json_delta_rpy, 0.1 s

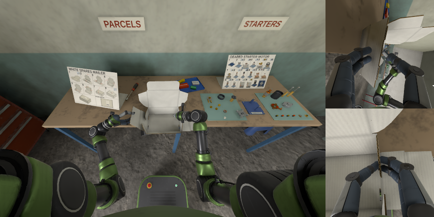R 571 -126 897, 60 2 -80, 4 -100 0, 0, tips 0 -6 144, 12 7 146, -12 8 146. L 518 210 962, 48 -84 -26, 12 -23 97, 36, tips 0 27 146, 12 -26 147, -12 -26 147. Base. Head 0 53. Camera 105 1 1590, 61 0 -80, 0 -100 0

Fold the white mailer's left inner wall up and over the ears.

{"right": {"position": {"x": -0.6, "y": -0.7, "z": -0.1}}, "left": {"position": {"x": 0.3, "y": 0.0, "z": -0.2}, "grip": 0.28}}
